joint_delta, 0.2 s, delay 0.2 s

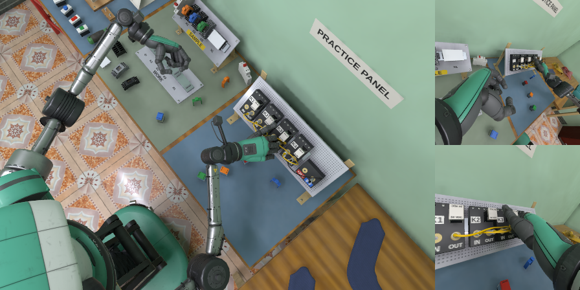R joints 71 11 -61 74 -8 -82 96, 717 -59 130, 57 1 -82, 65 -61 44, 0, tips 65 96 80, 22 54 79, 5 54 82, -12 51 79, -29 49 69. L joints 79 39 -30 46 102 -93 14, 615 272 242, -37 -80 -48, -93 29 23, 12, tips 18 -28 106, 18 -66 108, 6 -44 74, -10 -40 66, -22 -39 60. Torso joints 217. Base. Camera 382 -212 1125, 19 23 -95, 77 -64 0

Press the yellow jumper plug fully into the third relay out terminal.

R500488502452514535497500t499500500i500501502m499501506r500500500l500500500 L500500500500500500500501t500500500i500500500m500500499r500500500l500500500 T499 B500500500
